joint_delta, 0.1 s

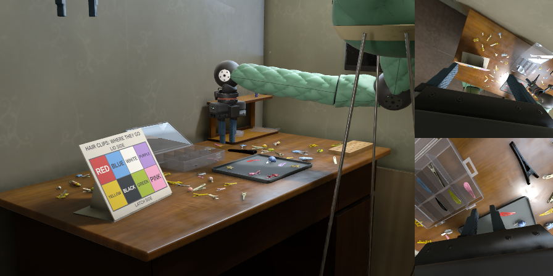R joints 4 33 -7 98 33 -97 40, 647 -466 73, 1 0 -100, -50 -87 0, 27. L joints 87 24 -87 87 -93 91 -117, 849 -7 471, 0 0 -100, 0 -100 0, 110. Torso joints 904. Base. Camera -112 1153 450, 45 -87 -20, -89 -46 0

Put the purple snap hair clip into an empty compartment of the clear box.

R449477549537475488615500 L500500500498500500499500 B500500500
